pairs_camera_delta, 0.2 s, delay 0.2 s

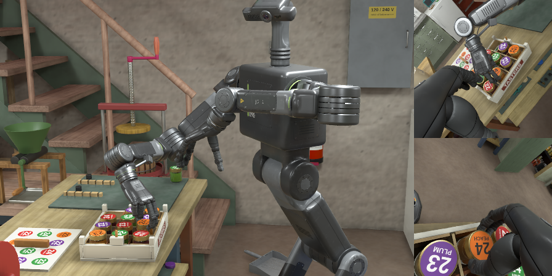R -191 262 1771, 2 97 23, 68 16 -72, 44, tips 15 15 125, 24 74 126, 6 75 125, -10 43 56, -22 42 51. L -14 76 1624, 2 97 23, 87 10 -48, 96, tips 15 12 123, 21 -106 124, 4 -106 125, -13 -107 122, -28 -104 102. Base. Camera 740, -2 -97 -23

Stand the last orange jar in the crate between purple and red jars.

R: position x=+1 y=+10 z=+2 rotation rx=+0.0 ry=+0.0 rz=+0.1 grip=-15 thumb thumb_x=+2 thumb_y=+21 thumb_z=-4 index index_x=-1 index_y=-11 index_z=-2 middle middle_x=+0 middle_y=-10 middle_z=-2 ring ring_x=+0 ring_y=-1 ring_z=+1 little little_x=+1 little_y=+0 little_z=+0 | L: position x=+0 y=+0 z=+0 rotation rx=-0.1 ry=+0.0 rz=+0.0
